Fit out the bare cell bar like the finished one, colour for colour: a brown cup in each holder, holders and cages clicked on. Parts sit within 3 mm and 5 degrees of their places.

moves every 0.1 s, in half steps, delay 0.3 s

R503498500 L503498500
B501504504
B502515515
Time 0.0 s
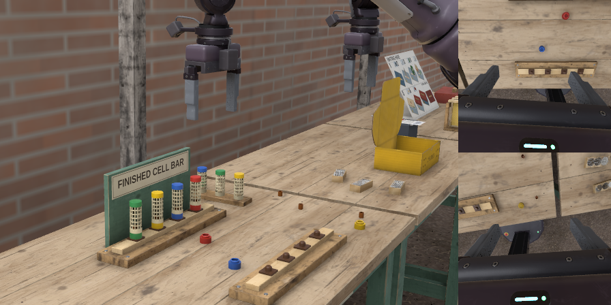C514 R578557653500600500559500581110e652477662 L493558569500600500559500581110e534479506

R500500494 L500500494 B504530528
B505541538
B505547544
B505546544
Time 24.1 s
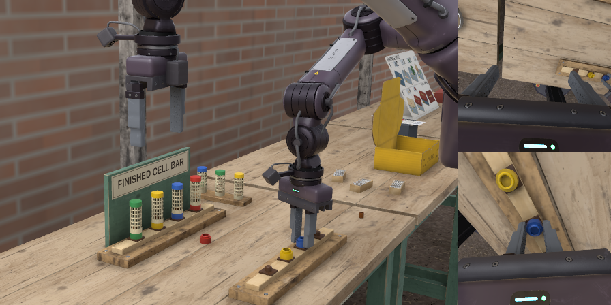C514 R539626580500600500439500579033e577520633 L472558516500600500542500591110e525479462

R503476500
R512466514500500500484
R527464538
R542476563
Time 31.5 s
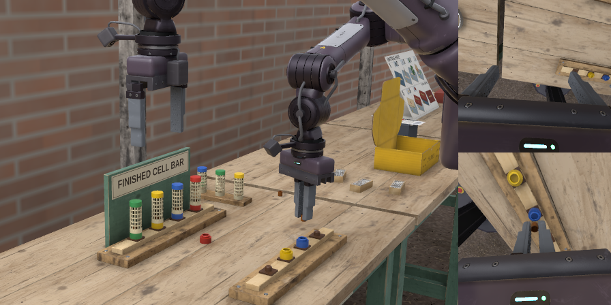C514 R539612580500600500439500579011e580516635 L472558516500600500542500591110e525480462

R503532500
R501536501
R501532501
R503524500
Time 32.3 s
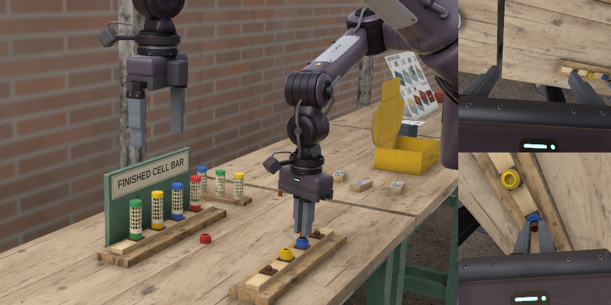C514 R539621580500600500439500579011e579521635 L472558516500600500542500591110e525480462

hold
hold
R503498500500500500515
hold
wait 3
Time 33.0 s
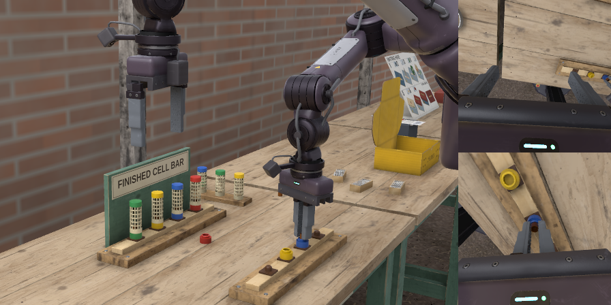C514 R539623580500600500439500579011e578522634 L472558516500600500542500591110e525480462

hold
R501494501
R501482501
R505472518
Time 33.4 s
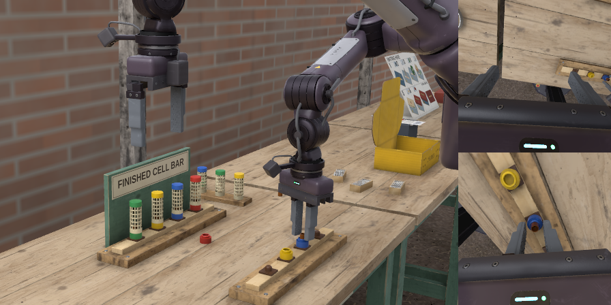C514 R539623580500600500439500579026e578522634 L473558516500600500542500591110e525480462

R509468548
R510476576e547476540
R511496595e553486540
R511510603e557494539
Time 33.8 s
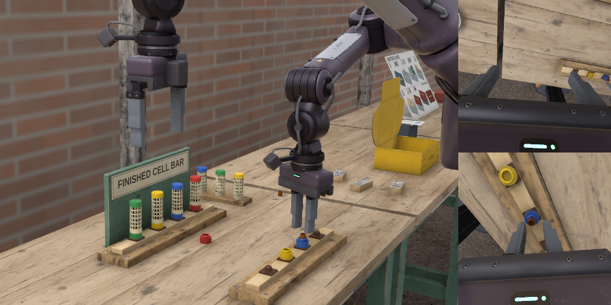C514 R540618583500600501439499579026e580521636 L472558516500600500542500591110e525480462

R513516604
R511514603
R511512603
R511514603
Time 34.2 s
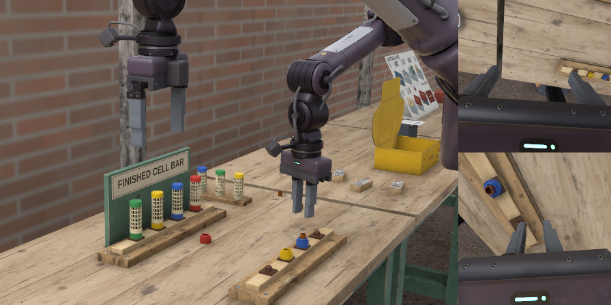C514 R542618604500600500439500579026e592517645 L473558516500600500542500591110e525480462

R511514603500500500500e536500515
R513514602e528498511
R511514603e523504508
R511514600e513508504
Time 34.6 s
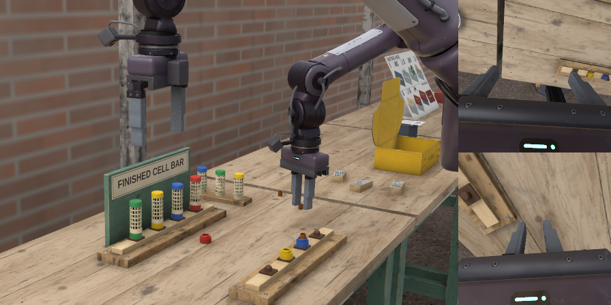C514 R544622627500600500438500579026e604518651 L473558516500600500542500591110e525480462

R510512593e504504501
R510510582
R509508568
R506506551
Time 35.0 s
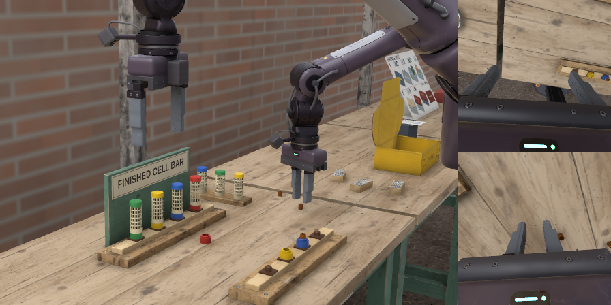C514 R546625650500600500438500579026e611518654 L473558516500600500542500591110e525480462

R505504532
R503500517
R503498506
hold
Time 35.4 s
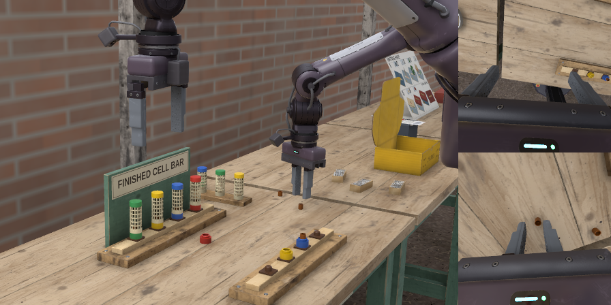C514 R547627664500600500438500579026e612519654 L473558516500600500542500591110e525479462

hold
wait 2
R500498494
hold
hold
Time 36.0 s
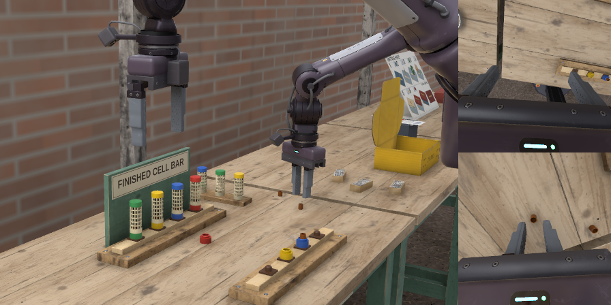C514 R548627666500600500438500579026e612520654 L473558516500600500542500591110e525479462

hold
R501516496
R501534496
R501532496
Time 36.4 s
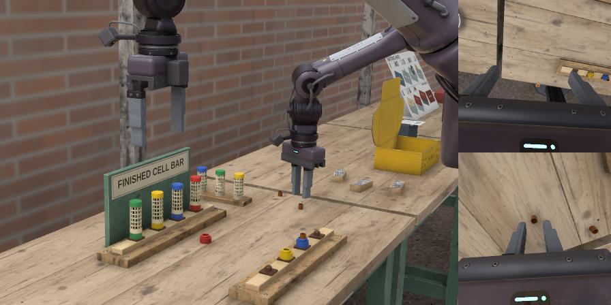C514 R547627665500600500438500579026e611520654 L473558516500600500542500591110e525479462

R500520497
R501508499
hold
hold
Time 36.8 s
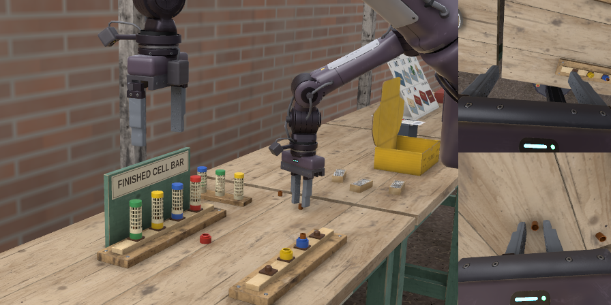C514 R547633665500600500438500579026e610522653 L473558516500600500542500591110e525479462

R501498499500500500484
hold
hold
hold
hold
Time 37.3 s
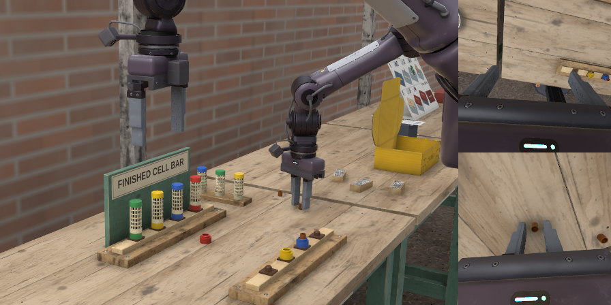C514 R547634665500600500438500579026e609523653 L473558516500600500542500591110e525479462

hold
R501488499
R501468499
R500454483
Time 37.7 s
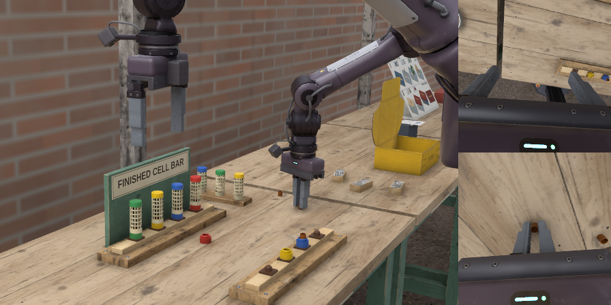C514 R547634665500600500438500579012e609523653 L473558516500600500542500591110e525479462

R497450458e504476501
R491458432e490478496
R486472414
R484482404
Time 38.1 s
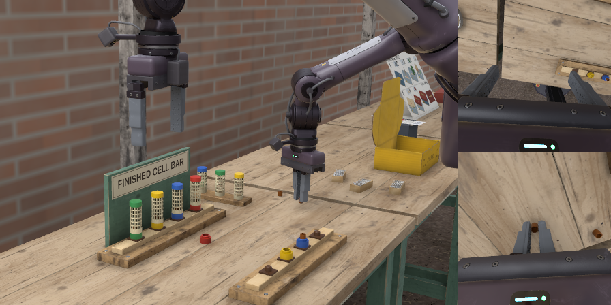C514 R547629664500600500438500579012e611521654 L473558516500600500542500591110e525479462

R486488400
R486488400
R486486400e456492482
R486486403
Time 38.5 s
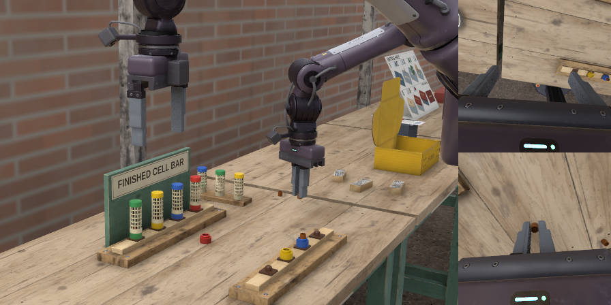C514 R544622646500600500438500579012e610517653 L473558516500600500542500591110e525479462

R484486401
R486488400
R486488403
R486488403
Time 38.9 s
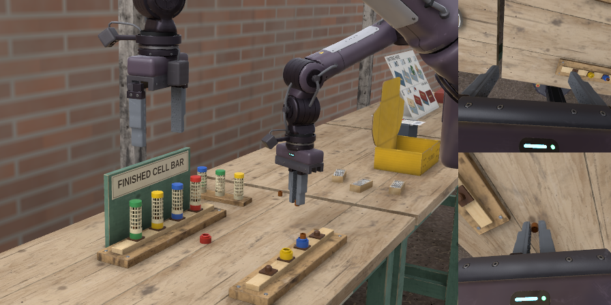C514 R540619624500600500438500579012e602517650 L473558516500600500542500591110e525480462

R484488401e437500456
R486488403e437500450
R486486403e440500447
R487488404e443490444
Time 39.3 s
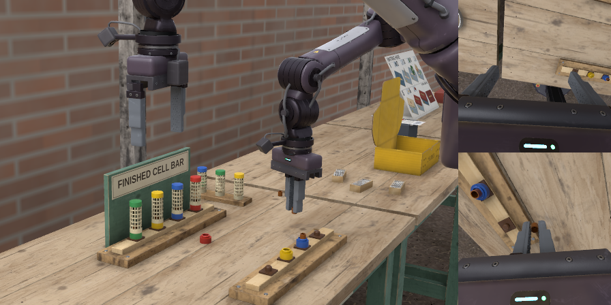C514 R536617603500600500439500579012e590518644 L473558516500600500542500591110e525479462

R486488411e447480440
R489490422e455488443
R491490435
R494492452
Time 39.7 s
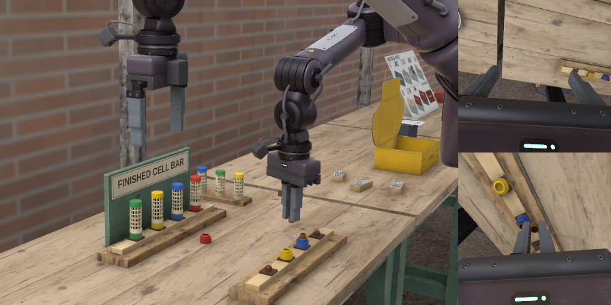C514 R533614581500600500439500579012e577516632 L472558516500600500542500591110e525479462

R498496467
R501498484
R503498494
hold
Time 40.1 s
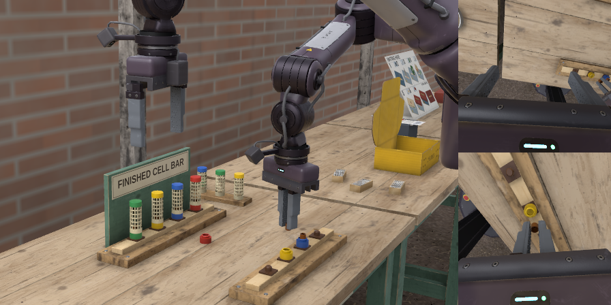C514 R530612566500600500438500579012e569515622 L472558515500600500542500591110e525479462

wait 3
R503498503
R503498506
hold
R504500501
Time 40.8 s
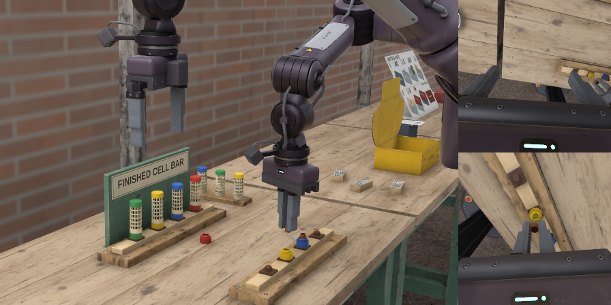C514 R530612563500600500438500579012e568515620 L472558516500600500542500591110e525479462

hold
hold
R503514500
R501530501
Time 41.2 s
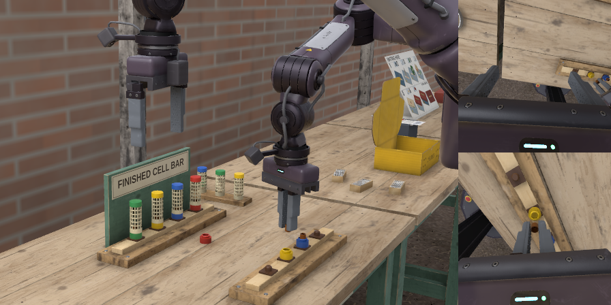C514 R530612564500600500439500579012e568515621 L472558516500600500542500591110e525479462

R501536501
R501532501
R503522500
R503514500
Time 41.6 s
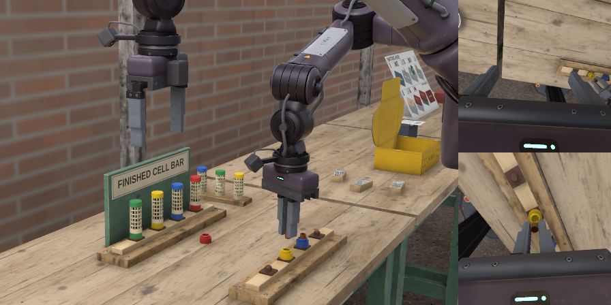C514 R530617564500600500438500579012e567517620 L472558516500600500542500591110e525480462

R503510500
R503508500
hold
hold
